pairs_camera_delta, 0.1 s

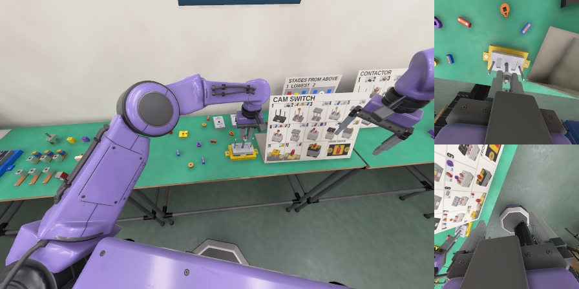R 425 -15 437, 0 63 77, 65 59 -48, 94. L 121 -36 628, 0 64 77, 99 -8 7, 20. Base. Camera 586, 0 -64 -77

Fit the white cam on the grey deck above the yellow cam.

R: position x=+0 y=+0 z=+0 | L: position x=+0 y=+23 z=+28 rotation rx=+0.1 ry=+0.0 rz=+0.0 grip=-20
